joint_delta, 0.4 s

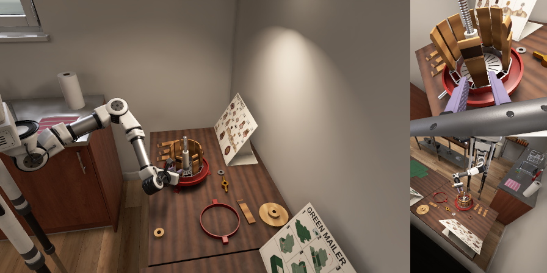R joints -8 102 121 111 134 106 -139, 752 -180 916, 77 48 -43, 53 -85 0, 36. Torso joints 670. Base. Camera 302 -956 1730, 52 64 -57, 79 -62 2

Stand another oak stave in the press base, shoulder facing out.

R466557455561397481568500 B500500500
